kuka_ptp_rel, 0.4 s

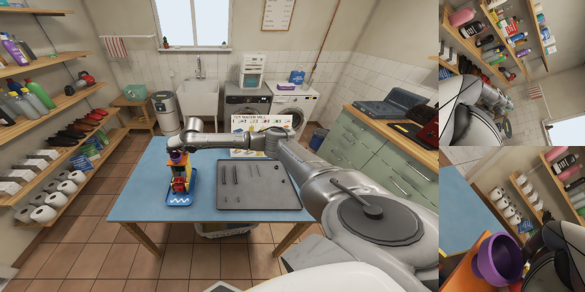R joints 59 41 -65 94 53 -49 -2, 738 -85 1031, 29 -13 -95, 43 90 1, 27, tips 14 21 134, 16 83 135, 7 47 79, -11 44 70. L joints 36 135 -53 135 -55 -30 -81, 508 353 1468, 69 -71 16, -72 -64 26, 104, tips 9 10 133, 25 -112 135, 6 -113 135, -11 -113 131. Torso joints 872. Base. Head -26 41. Camera 131 -35 1579, 68 -33 -65, -43 -90 0

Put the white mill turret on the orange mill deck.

R: PTP_REL {A1 0.11, A2 0.17, A3 0.09, A4 0.36, A5 0.07, A6 -0.25, A7 0.17}
R: GRIP(25.6)
R: SET_index({index_x 0.1, index_y -1.1, index_z 0.3})
